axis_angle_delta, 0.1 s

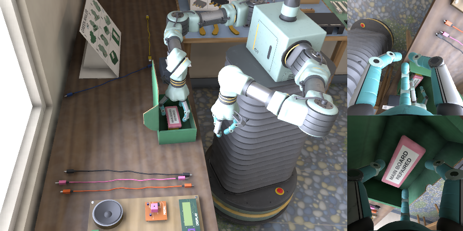R 495 55 872, 0 0 -100, -99 17 0, 90, tips 0 -53 146, 46 27 147, -46 27 147. L 406 295 969, 0 0 -100, 76 64 0, 17, tips 0 17 147, 14 -8 147, -14 -8 146. Base. Camera 877 1084 1892, -25 -68 -69, -95 31 3

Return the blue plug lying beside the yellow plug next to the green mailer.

right position: -1.2 -1.7 5.2; rotation: -0.39 0.87 0.31 0.1; gripper: 9.0; thumb: 0.0 0.0 0.0; index: 0.0 0.1 0.0; middle: 0.0 0.1 -0.1
left position: 0.0 0.0 0.0; gripper: 1.7; thumb: 0.0 0.0 0.0; index: 0.0 0.1 0.0; middle: 0.0 0.0 0.0
base: 0.0 0.0 0.0
